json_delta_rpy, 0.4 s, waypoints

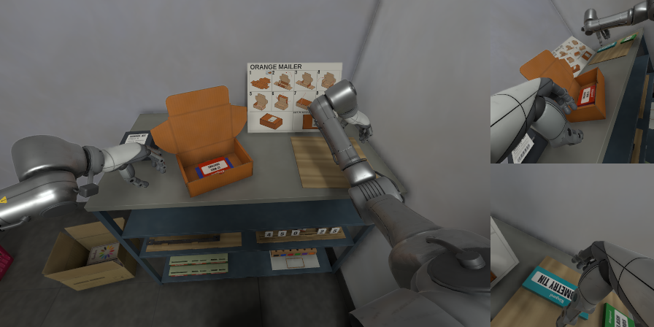R 638 -635 918, 17 -6 -98, -31 -95 0, 103, tips 9 -10 133, 25 112 135, 6 106 136, -11 107 132. L 591 92 983, 15 -21 -97, -56 79 -26, 40, tips 14 -23 134, 25 -79 135, 6 -79 136, -12 -79 131. Base. Head -19 44. Camera 134 -28 1409, 68 -23 -69, -32 -95 0

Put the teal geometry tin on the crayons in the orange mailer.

{"right": {"position": {"x": 5.0, "y": -2.6, "z": -9.8}, "grip": 0.84, "thumb": {"thumb_x": 1.6, "thumb_y": 10.3, "thumb_z": 0.6}, "index": {"index_x": 0.0, "index_y": -8.7, "index_z": 0.6}, "middle": {"middle_x": 0.5, "middle_y": -7.4, "middle_z": -0.3}, "ring": {"ring_x": 0.0, "ring_y": -7.0, "ring_z": -0.5}}, "left": {"position": {"x": 0.0, "y": -0.1, "z": 0.0}, "thumb": {"thumb_x": 0.0, "thumb_y": -0.7, "thumb_z": 0.0}, "index": {"index_x": 0.0, "index_y": 0.8, "index_z": 0.5}, "middle": {"middle_x": 0.0, "middle_y": -0.5, "middle_z": 0.2}, "ring": {"ring_x": 0.0, "ring_y": 0.6, "ring_z": 0.0}}, "base": {"forward": 0.0, "left": 0.1, "turn_left": 0.0}, "head": {"pan": 0.1, "tilt": 0.0}}
